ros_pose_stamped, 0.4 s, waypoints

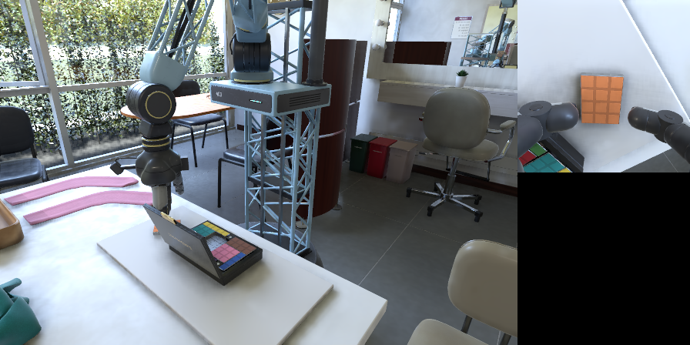R 594 287 43, -1 0 -100, -53 -85 0, 47, tips 0 -36 158, 30 125 157, 0 34 160, -30 122 159. Base. Camera 887 933 438, -63 -68 -38, -74 68 1
pose: {position: {x: 0.5940, y: 0.2865, z: 0.0426}, orientation: {x: 0.962, y: -0.274, z: -0.005, w: 0.001}}
gripper: {position: 0.0465}
thumb: {thumb_x: 0.0000, thumb_y: -0.0361, thumb_z: 0.1579}
index: {index_x: 0.0303, index_y: 0.1245, index_z: 0.1571}
middle: {middle_x: 0.0000, middle_y: 0.0338, middle_z: 0.1604}
ring: {ring_x: -0.0303, ring_y: 0.1225, ring_z: 0.1590}
base: {forward: 0.0000, left: 0.0000, turn_left: 0.000}

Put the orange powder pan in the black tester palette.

pose: {position: {x: 0.5942, y: 0.2888, z: 0.0203}, orientation: {x: 0.963, y: -0.270, z: -0.005, w: 0.001}}
gripper: {position: 0.0455}
thumb: {thumb_x: 0.0000, thumb_y: -0.0355, thumb_z: 0.1587}
index: {index_x: 0.0303, index_y: 0.1249, index_z: 0.1565}
middle: {middle_x: 0.0000, middle_y: 0.0318, middle_z: 0.1594}
ring: {ring_x: -0.0303, ring_y: 0.1249, ring_z: 0.1567}
base: {forward: -0.0001, left: 0.0000, turn_left: 0.000}
